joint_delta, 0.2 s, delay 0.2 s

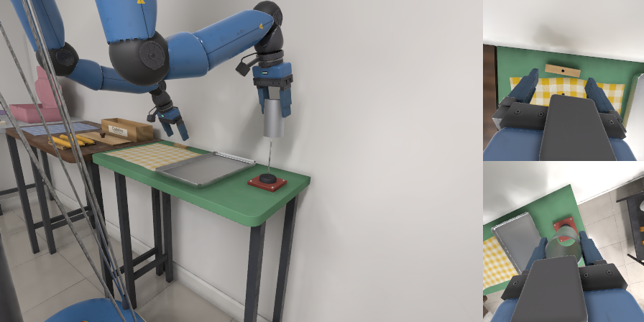R joints 11 3 114 1 -99 -2, 498 -293 222, 31 -4 -95, -15 -99 0, 61. L joints 1 7 78 1 -60 -3, 567 219 58, 42 -1 -91, -3 -100 0, 94. Torso joints 819. Camera -129 -643 289, 77 56 -30, 60 -80 5

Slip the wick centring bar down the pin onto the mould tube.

R498478437499586501491 L501533412504554491500
